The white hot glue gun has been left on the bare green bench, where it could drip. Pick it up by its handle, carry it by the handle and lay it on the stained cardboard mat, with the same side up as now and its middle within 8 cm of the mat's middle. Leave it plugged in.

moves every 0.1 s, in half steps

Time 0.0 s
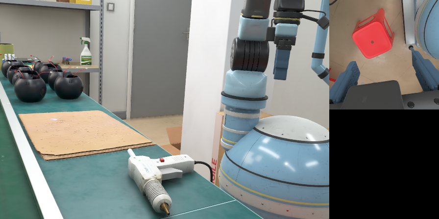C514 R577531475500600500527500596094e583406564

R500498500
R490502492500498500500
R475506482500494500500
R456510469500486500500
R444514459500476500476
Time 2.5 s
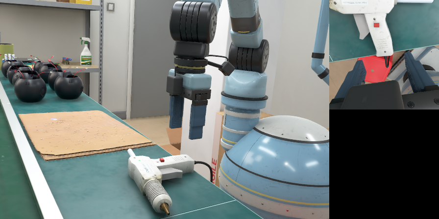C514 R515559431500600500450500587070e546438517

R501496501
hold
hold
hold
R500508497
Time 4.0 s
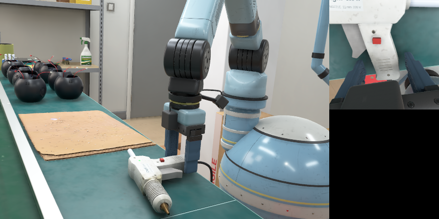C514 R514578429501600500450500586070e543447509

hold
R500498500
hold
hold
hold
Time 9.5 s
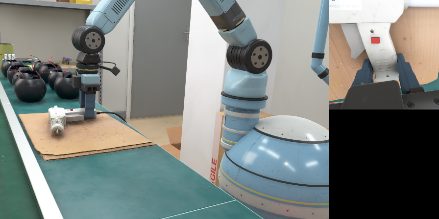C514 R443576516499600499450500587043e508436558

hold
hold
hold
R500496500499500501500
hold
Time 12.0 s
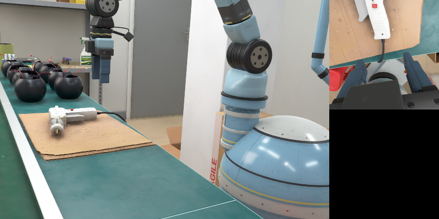C514 R452549521499600499451500587066e526420568

hold
R500498500
hold
hold
hold
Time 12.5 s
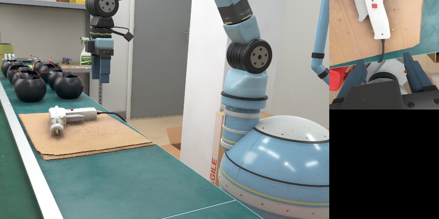C514 R452549521500600499451500587066e526420568

hold
hold
hold
hold
hold
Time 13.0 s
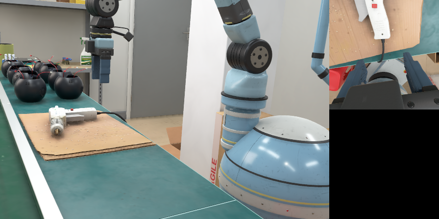C514 R452549521500600499451500587066e526420568

hold
hold
hold
hold
hold
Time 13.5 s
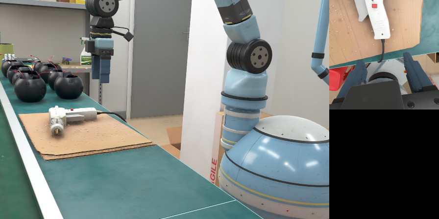C514 R452549521500600499451500587066e526420568

hold
hold
hold
hold
hold
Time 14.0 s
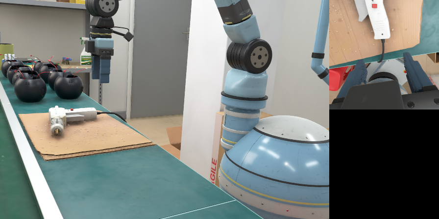C514 R452549521500600499451500587066e526420568

done
